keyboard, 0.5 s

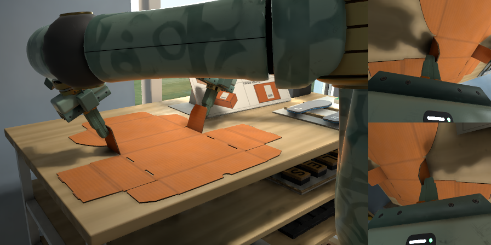R 58 265 930, -34 90 -27, 72 44 54, 0. L -185 263 749, 35 90 26, 71 -44 55, 0. Base. Camera 322, 0 31 95, 100 0 0

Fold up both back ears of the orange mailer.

R> a46 f22 s35 i10 l12 L> d46 f24 w34 k9 j12
